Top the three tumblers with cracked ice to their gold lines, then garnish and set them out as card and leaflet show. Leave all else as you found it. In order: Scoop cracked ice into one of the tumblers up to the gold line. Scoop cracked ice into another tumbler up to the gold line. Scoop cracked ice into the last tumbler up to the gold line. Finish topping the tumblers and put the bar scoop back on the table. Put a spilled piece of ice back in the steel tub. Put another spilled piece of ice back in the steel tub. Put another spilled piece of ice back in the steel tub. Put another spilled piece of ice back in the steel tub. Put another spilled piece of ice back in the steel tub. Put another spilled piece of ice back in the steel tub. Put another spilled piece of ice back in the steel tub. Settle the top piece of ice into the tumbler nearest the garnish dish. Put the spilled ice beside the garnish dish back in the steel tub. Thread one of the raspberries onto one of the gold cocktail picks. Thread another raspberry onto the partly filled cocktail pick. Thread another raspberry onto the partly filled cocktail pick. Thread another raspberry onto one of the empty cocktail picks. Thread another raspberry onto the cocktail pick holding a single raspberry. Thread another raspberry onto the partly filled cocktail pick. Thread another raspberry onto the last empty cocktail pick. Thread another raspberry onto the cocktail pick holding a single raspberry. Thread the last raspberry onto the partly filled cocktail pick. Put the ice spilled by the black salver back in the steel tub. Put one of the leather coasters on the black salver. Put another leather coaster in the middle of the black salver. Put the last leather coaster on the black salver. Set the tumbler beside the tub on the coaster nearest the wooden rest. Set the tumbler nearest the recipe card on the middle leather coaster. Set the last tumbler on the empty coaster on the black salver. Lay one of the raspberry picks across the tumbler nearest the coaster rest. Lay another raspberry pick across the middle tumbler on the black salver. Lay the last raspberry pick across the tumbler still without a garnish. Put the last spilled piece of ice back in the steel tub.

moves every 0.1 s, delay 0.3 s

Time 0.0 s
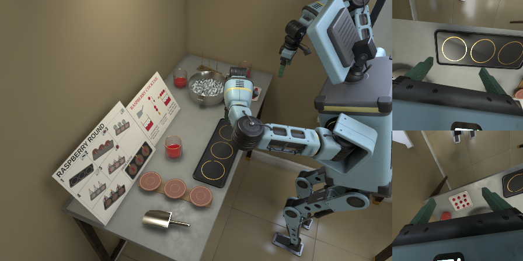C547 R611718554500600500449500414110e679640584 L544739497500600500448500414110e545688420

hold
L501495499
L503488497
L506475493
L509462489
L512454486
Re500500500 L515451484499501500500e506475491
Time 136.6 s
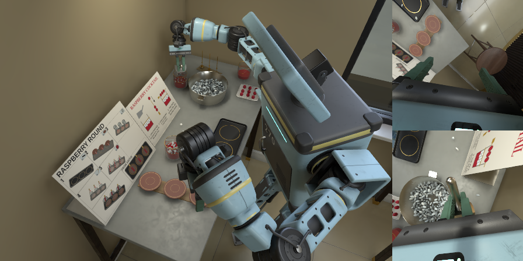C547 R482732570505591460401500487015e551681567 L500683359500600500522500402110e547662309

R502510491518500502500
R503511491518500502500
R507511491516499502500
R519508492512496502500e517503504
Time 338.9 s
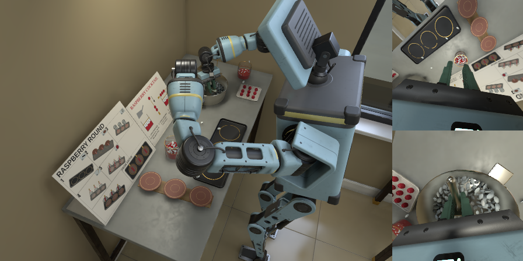C547 R524762564520597486411512457015e586687575 L492699450500600500406500465025e500662375

R499506504505500502500
R500502502504500501500
R500498501504500501500
R501494499504500502500
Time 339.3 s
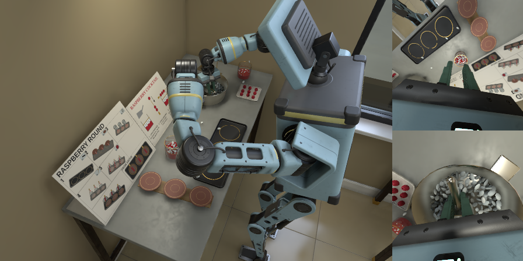C547 R523765566517598493410513458015e587687575 L492698450500600500406500465025e500662375

R501490497506500503500e504488503
R502488496508500503500
R502488496510500504500
R502490496513500505500
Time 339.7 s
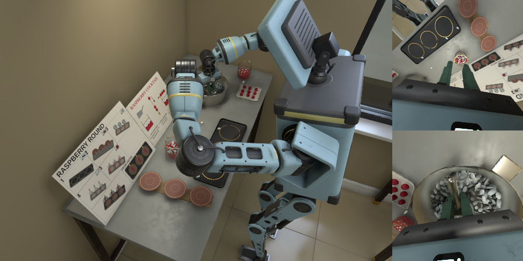C547 R523764566515599499410513459015e588686576 L492699450500600500406500465025e500662375

R502490495516500505500
R503489494517500506500
R503487493517500507500
R506486492516501506500
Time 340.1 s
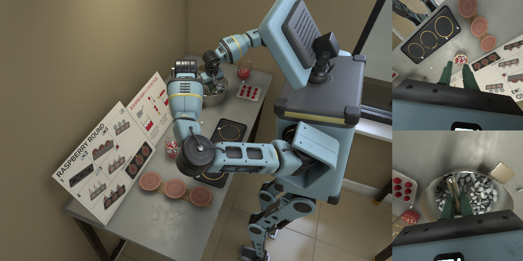C547 R524759564508598517409514461015e589680577 L492699450500600500406500465025e500662375

R509485494515501505500
R517486506511504504500
R527490518506508502500
R533494528502512501500
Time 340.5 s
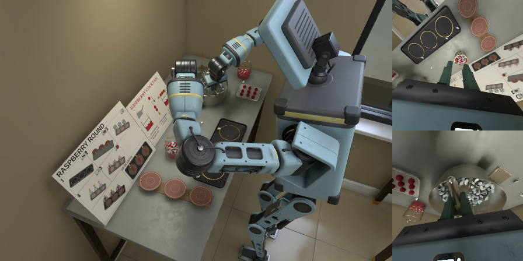C547 R526754561499593538407514465015e588675576 L492699450500600500406500465025e500662375

R534497533501514500500
R527498528500512499500
R518499519500509499500
R509499509501505500500
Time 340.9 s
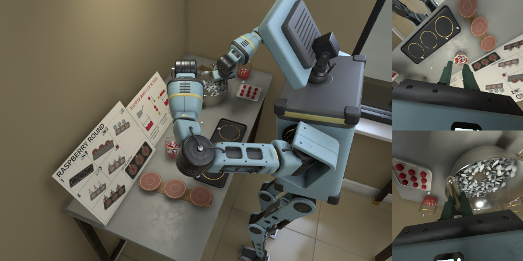C547 R538749569502588548403513480015e596673580 L492699450500600500406500465025e500662375

hold
hold
hold
hold
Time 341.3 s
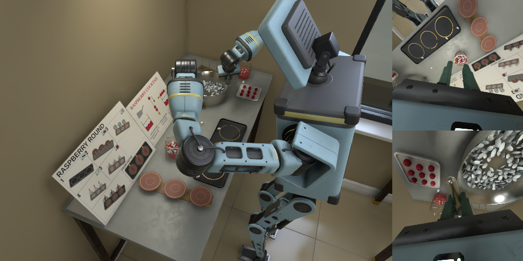C547 R545748576508588548401513491015e605673584 L492699450500600500406500465025e500662375

hold
R499499501
Re498496499
hold
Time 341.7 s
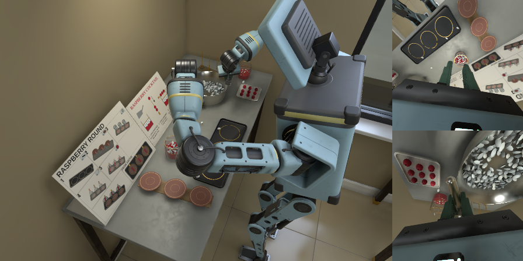C547 R545748576508588548401514491015e605673584 L492699450500600500406500465025e500662375

hold
hold
R507500501499500500500
R516501502498500500500
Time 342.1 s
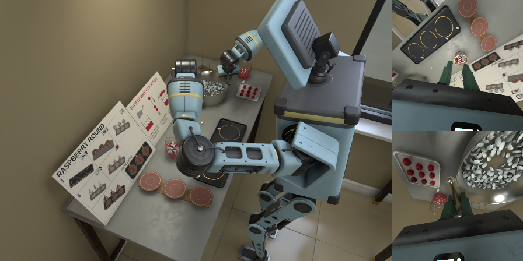C547 R545748577508588548401514491015e604672584 L492699450500600500406500465025e500662375

R527501504497500500500
R535501505497500500500
R538502506496500500500
R539503505495501499500
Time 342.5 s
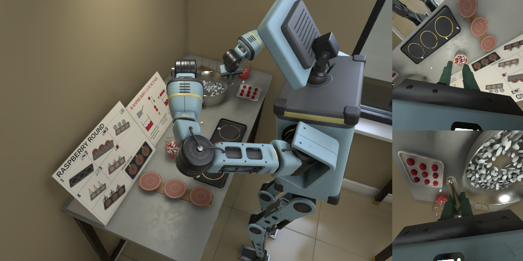C547 R550749577508589546401513491015e608673585 L492699450500600500406500465025e500662375

R539502505496501499500
R538501506496500500500
R534501506494500500500
R528500504492500499500
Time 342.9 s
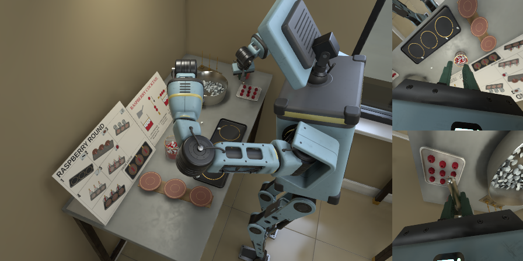C547 R566749580508591540401513490015e626675588 L492699450500600500406500465025e500662375

R516497503490500498500
R506495502487500498500
R500494502486500498500
R499493503486500499500
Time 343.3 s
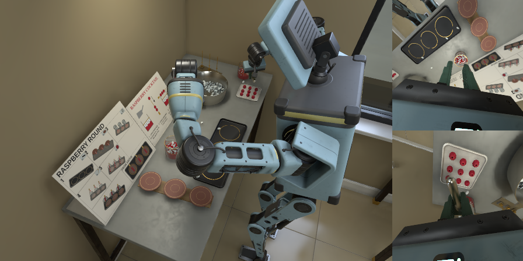C547 R580749582509595530401513489015e646679588 L492698450500600500406500465025e500662375

R499492503487500499500
R500491503488500498500
R499491504489500498500
R499493504490500499500
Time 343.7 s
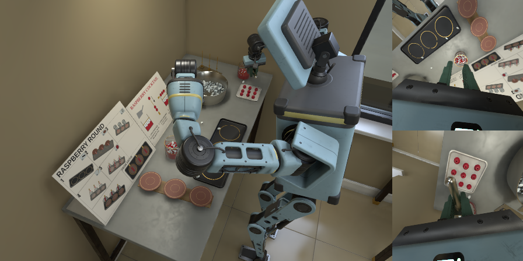C547 R581747584511599510402512486015e650679587 L492699450500600500406500465025e500662375

R499494504490500499500
R500494504491500499500
R499494503492500499500
R499495503493500499500
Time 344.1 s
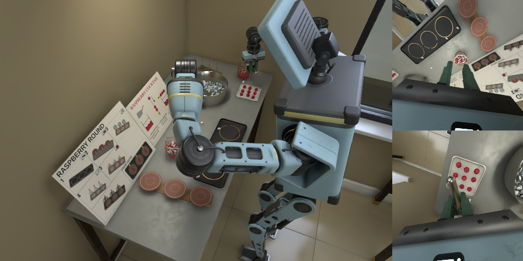C547 R581743585514599493402512484015e649679587 L492699450500600500406500465025e500662375

R500495503495500499500
R500496503495500499500
R499496503495500500500
R499496504495500500500
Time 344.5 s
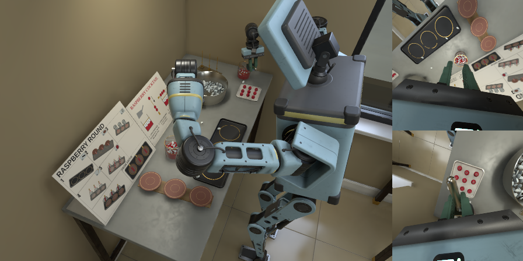C547 R580741587515597481402512482015e648678587 L492699450500600500406500465025e500662375

R500496503495500499500
R500496503495500499500
R500496503495500499500e494495501
R499496503495500499500
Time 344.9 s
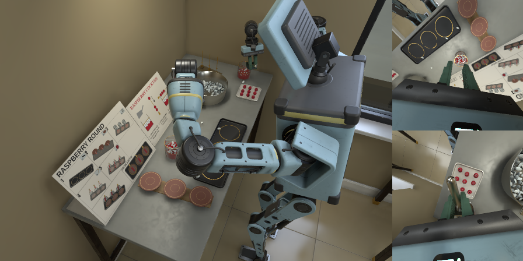C547 R580739588516595473402511481015e646678587 L492699450500600500406500465025e500662375

R499495504495500500500
R500496504495500499500
R500496504494500499500
R499495504494500499500
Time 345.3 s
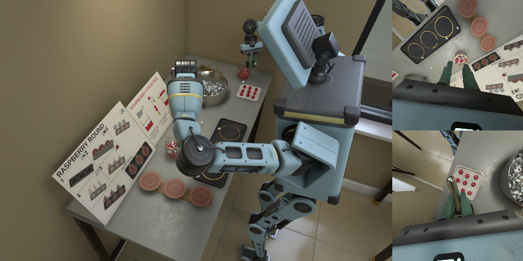C547 R580738590517592465403511480015e644676588 L492699450500600500406500465025e500662375

R499495505494500500500
R499495505494500500500
R499495505494500499500
R499495505494500499500
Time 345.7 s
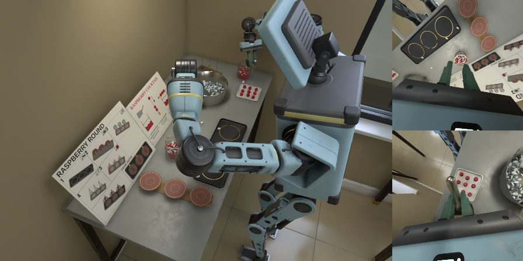C547 R580736591518588457403510479015e641676588 L492699450500600500406500465025e500662375

R499496504495500499500
R500498503497500499500
R500498501
hold
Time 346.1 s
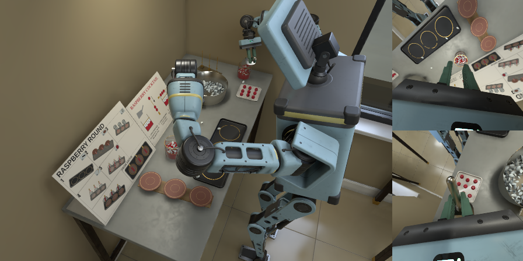C547 R579734593519584450403509479015e638676588 L492699450500600500406500465025e500662375

R501498499502500501500
R501499497504500501500
R501500493510500501500
R502501490515500501500
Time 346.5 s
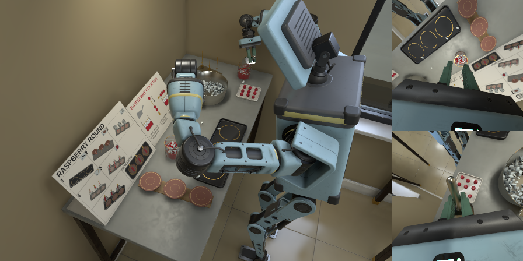C547 R579733594520583448403509479015e636676588 L492699450500600500406500465025e500662375

R502502488517500502500
R502504488518500503500
R501508489518500502500
R501510490518500502500
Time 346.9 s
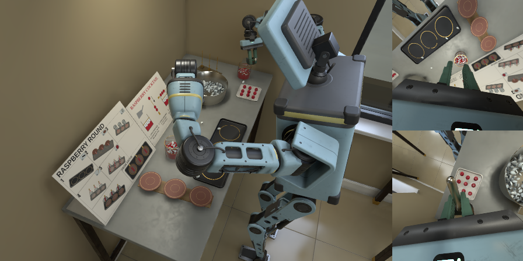C547 R580733591518590460403511480015e642676588 L492699450500600500406500465025e500662375

R501512491518500502500
R498511491517501502500
R487508489514504501500
R474505487510506501500
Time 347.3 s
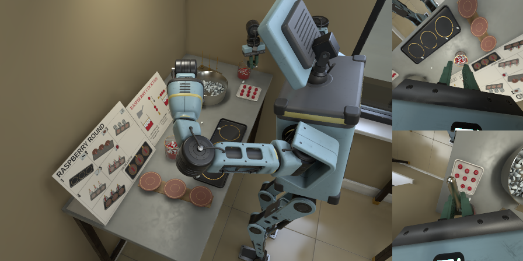C547 R581737586514598490402512483015e649677587 L492699450500600500406500465025e500662375

R461502486505509500500e457485505
R453500485502512500500e446481502
R449499485501512500500
R449499484501512501500
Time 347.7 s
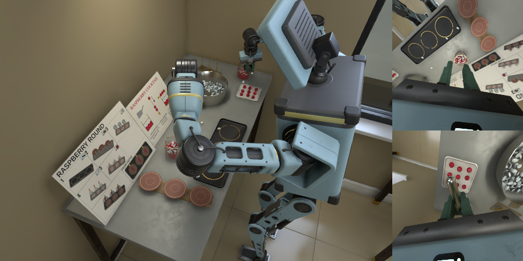C547 R573741580512599507401513493015e643676588 L492698450500600500406500465025e500662375

R449500484501512501500
R449499484501512500500
R449499484501512500500
R449499484501512501500
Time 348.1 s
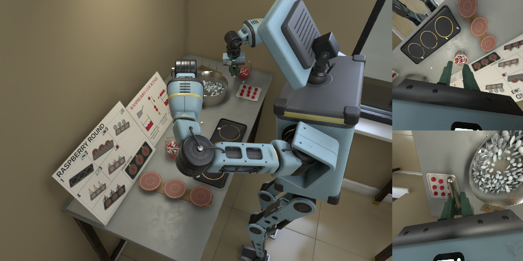C547 R550741574514599506402513512015e619670587 L492699450500600500406500465025e500662375

R453498485500511501500e456498479
R459494486497509502500
R470489488492506504500
R481484490487502506500
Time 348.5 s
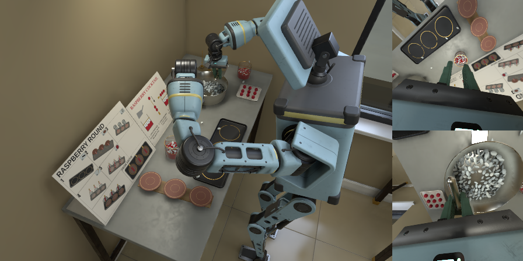C547 R528741566515599504405513530015e596669580 L492699450500600500406500465025e500662375

R487481491484500507500
R489480491483500508500
R489480491483500508500
R490481491484500507500
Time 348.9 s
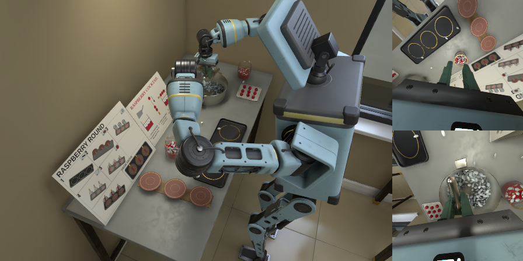C547 R516735561509599488407513535015e586669575 L492698450500600500406500465025e499663375

R492485493488500505500
R494490496492500503500
R497495498495500502500
R499498499
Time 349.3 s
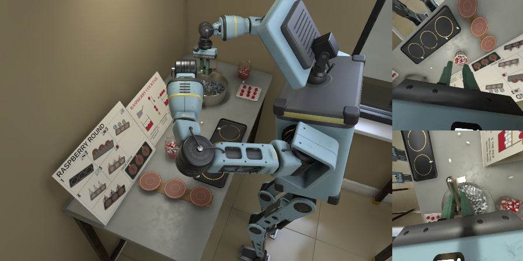C547 R511727557498593464406511532015e589672576 L492699450500600500406500465025e499663375

hold
hold
hold
hold
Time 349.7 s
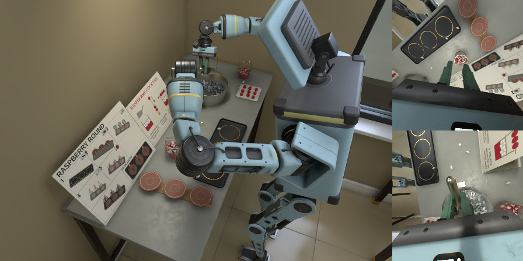C547 R510725556496591458406510531015e589673577 L492699450500600500406500465025e499663375

hold
R499506495499500500500
R497515489498500501500
R494525483496500501500
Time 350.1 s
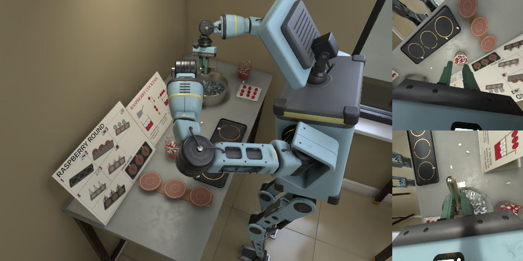C547 R510725556496591459406510532015e589673577 L492699450500600500406500465025e499663375

R493530480494500502500
R495527484494500503500
R497520492494500503500e500512500
R500515500495500502500
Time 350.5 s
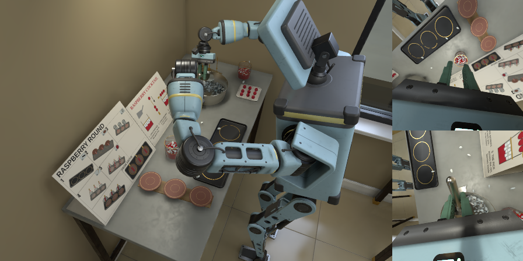C547 R508733551495589454405511531015e588676576 L492699450500600500406500465025e499663375

R502512504496500502500
R502511505496500502500
R502510505496500502500
R502510505497500501500
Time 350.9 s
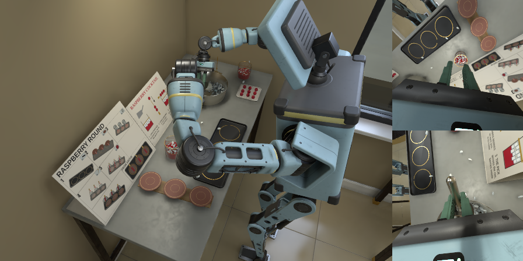C547 R507742548492585447405510530015e587683576 L492698450500600500406500465025e500662375

R502508505
R502507505
R502506506
R503506506
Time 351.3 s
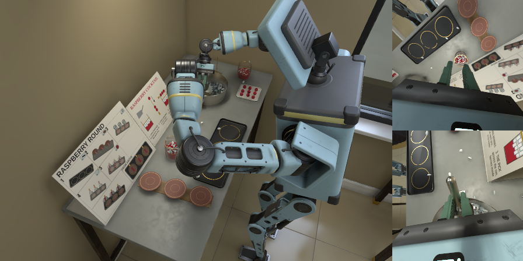C547 R508746550490581443405509529015e589687577 L492699450500600500406500465025e499663375

R503506506
R502506506
R502505506
R502505505501500499500
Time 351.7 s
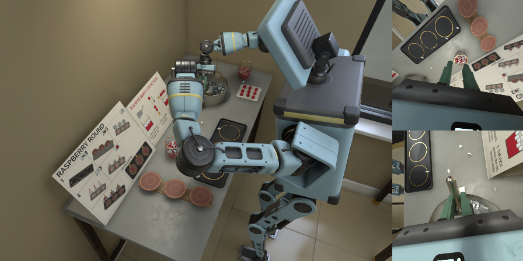C547 R509749553490582443405509529015e590688577 L492699450500600500406500465025e499663375

R502506506503500499500
R503508507507500498500
R504510508510500496500
R504511509510500495500
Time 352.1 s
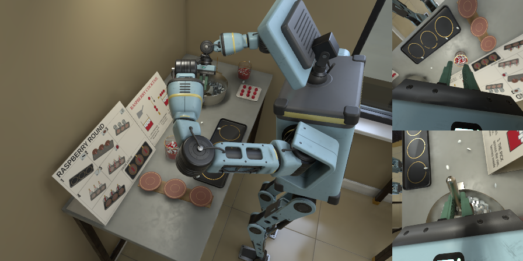C547 R510752555491582444405510529015e590689577 L492699450500600500406500465025e499663375

R503511509510500495500
R503511508510500496500
R503510507510500497500
R503510507509500497500
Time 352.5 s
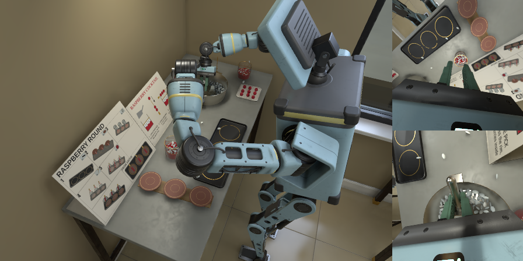C547 R512756558496590456406511531015e589688577 L492699450500600500406500465025e499663375

R503509506508500497500
R502507505507500497500
R502506505506500497500
R502506505505501498500
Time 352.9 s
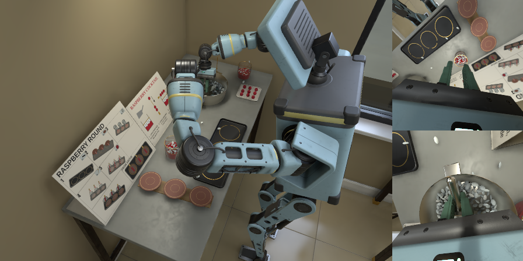C547 R513760561501595468406512532015e587686576 L492699450500600500406500465025e499663375

R502506505505500498500
R502506505506500498500
R501505504505500498500
R500501502504500498500e495495496
